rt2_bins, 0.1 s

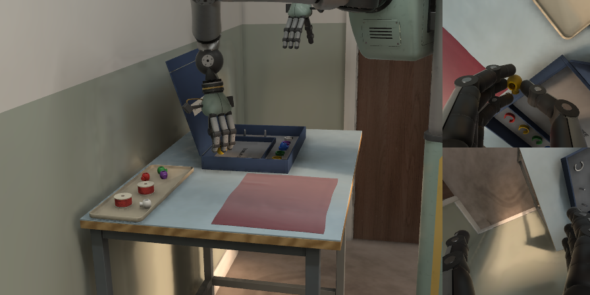R 515 -318 298, 0 0 -100, 0 100 0, 126, tips 0 -75 145, 23 74 147, 0 74 147, -23 74 147. L 434 296 83, -18 8 -98, 84 -50 -19, 15, tips 0 14 144, 23 -10 145, 0 -19 147, -23 -10 145. Base. Camera -499 1568 535, 57 -78 -28, -81 -58 -4

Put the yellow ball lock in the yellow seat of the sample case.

0 128 128 128 128 128 128 0 128 128 128 128 128 128 128 128 128 128 128 128 118 106 129 128 127 103 254 128 128 128 128 128 128 128 128 128 128 128 128 128 128 128
